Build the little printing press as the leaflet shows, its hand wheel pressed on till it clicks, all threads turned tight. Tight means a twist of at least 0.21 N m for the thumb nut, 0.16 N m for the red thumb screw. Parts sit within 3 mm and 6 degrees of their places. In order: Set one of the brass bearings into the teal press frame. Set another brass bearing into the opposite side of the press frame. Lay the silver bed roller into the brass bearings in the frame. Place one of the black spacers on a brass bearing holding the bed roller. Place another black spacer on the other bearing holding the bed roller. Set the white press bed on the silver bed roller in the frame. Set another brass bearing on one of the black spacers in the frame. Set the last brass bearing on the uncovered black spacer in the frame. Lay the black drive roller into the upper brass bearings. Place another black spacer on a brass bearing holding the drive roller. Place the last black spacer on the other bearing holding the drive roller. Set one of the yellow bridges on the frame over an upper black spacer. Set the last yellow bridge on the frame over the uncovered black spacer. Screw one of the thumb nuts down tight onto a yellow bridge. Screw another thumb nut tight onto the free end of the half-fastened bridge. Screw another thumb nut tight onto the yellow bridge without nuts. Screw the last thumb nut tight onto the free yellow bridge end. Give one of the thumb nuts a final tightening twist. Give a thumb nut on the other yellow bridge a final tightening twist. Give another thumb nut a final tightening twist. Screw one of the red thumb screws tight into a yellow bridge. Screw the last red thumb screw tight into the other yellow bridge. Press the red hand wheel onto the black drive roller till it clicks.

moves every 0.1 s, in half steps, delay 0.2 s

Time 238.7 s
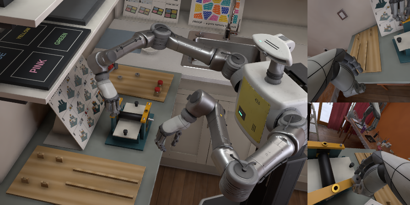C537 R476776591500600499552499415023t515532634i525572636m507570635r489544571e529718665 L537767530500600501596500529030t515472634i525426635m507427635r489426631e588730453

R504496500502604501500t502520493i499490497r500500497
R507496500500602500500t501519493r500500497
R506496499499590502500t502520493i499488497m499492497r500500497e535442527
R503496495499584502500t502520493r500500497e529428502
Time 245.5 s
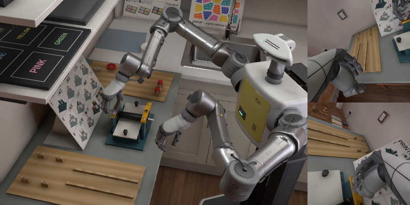C537 R477776592502600501423502437019t516533633i526568635m507568635r489545562e541702682 L537767531500600501596500529030t515472634i525426635m507427635r489426631e588730453

R502498497502620504500t501520494m500491497e456492404
R499498497503620502500t501520494
R499498497504622500500t501520494e463486375
R501498498504622500500t501520494i499493498m499493497e472484371
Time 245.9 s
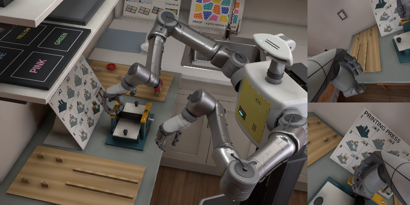C537 R477776591500600499404501527020t516532634i526568635m507568635r489547560e535703670 L537766531500600501596500529030t515472634i525426635m507427635r489426631e588730453

R500498500504620500500t501519494
R500498500503620499500t501519494i499494498e489488375
R502498501503612499500t501519494e505468368
R503496499504580500500t501519494e511474396
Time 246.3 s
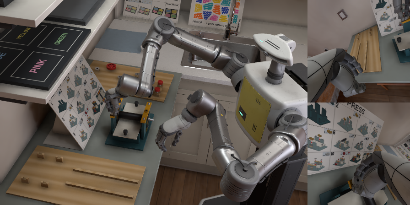C537 R477776591500600499460501592020t515532634i526567634m506567635r489547560e529700646 L537767530500600501596500529030t515472634i525426635m507427635r489426631e588730453

R500496500503542499500t501513496i499496499m500495498e509488437
R501496503500502500500t500502500i500498500m500498500
R501496503500466500500t500499500i500499500m500499500
R501498503500424500500t500499500i500500499m500500499
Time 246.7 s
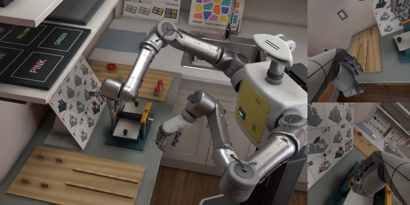C537 R477776591500600500508500600020t516532634i526569635m506569635r489547560e531694627 L537766530500600501596500529030t515472634i525426635m507427635r489426631e588730453

R502498501500394500500t500499500i500501500e511476569
R506498501500380500500m500501500
R506498501500378500500t500497500i500503500m500503500e518490603
R506500501498380499500m500503500
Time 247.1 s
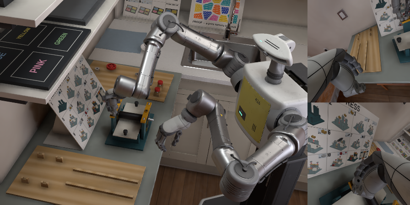C537 R477776591500600500460500592023t515530634i526569634m506569635r489547560e533690636 L537767530500600501596500529030t515472634i525426635m507427635r489426631e588730453

R503500502498380499500e523516618
R502500504496380500500i500502501m500502501r500498505
R505498503496382500500i500502501e528524602
R504498505496390500500r500499506
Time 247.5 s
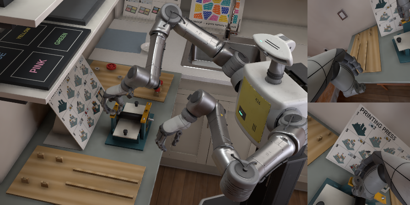C537 R477776591501600502404500526029t515527634i526572634m506572635r489547560e537689659 L537766530500600501596500529030t515472634i525426635m507427635r489426631e588730453

R502498504497398501500i500501500m500501500r500499506
R501498503497412501500e512494515
R500496500497426501500i500501500r500499503e505490496
R498494499498434499500e491524504
